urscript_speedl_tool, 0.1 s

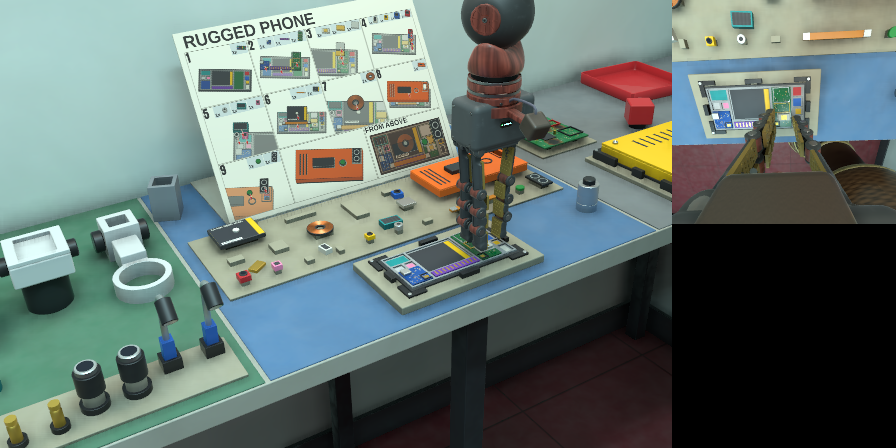R 168 493 863, -1 100 -1, 88 2 47, 28. Camera 545, -3 48 87, 100 6 0

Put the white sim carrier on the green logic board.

speedl(in_tool([0.005, 0.002, 0.013, 0.00, 0.00, 0.00]), a=5)
rq_move(201)
